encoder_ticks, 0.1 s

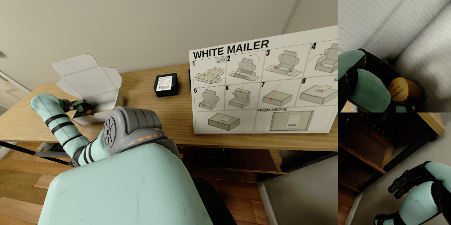R joints 11 65 -11 144 82 -81 36, 348 -209 807, -5 0 -100, 71 71 -3, 37, tips 13 14 105, 18 64 106, 4 64 105. L joints -38 20 116 85 96 -111 9, -229 666 881, 0 0 -100, -26 -97 0, 32, tips 14 -14 105, 18 -59 105, 4 -60 105. Torso joints 165. Base. Head 69 46. Camera 135 76 1275, 8 65 -76, 91 -36 -21
2176,2783,1924,3687,2982,1125,2452,37,13,14,105,18,64,106,4,64,105,1621,2270,3373,3010,3135,781,2145,32,14,-14,105,18,-59,105,4,-60,105,165,0,0,2048,2830,2570

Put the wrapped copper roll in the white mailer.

2176,2783,1925,3687,2982,1126,2451,37,13,15,105,18,64,105,4,64,105,1620,2269,3373,3011,3136,781,2145,18,15,-36,99,17,-46,101,4,-52,103,165,0,0,2048,2830,2570
